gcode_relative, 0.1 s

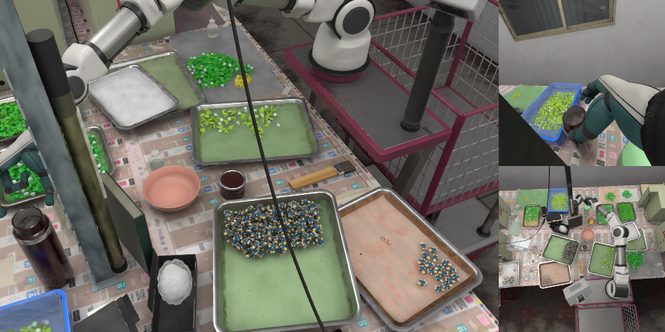R 1133 187 215, 7 67 -74, 100 -7 3, 68, tips 15 5 124, 24 88 126, 6 88 125, -10 40 66. Camera 984 873 887, -29 -64 -71, -91 40 0

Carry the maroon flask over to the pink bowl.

G91 G1 X0.6 Y3.4 Z-5.1 A0.0 B0.0 C0.0 S66.9
M100 (thumb) -0.2 1.1 0.0
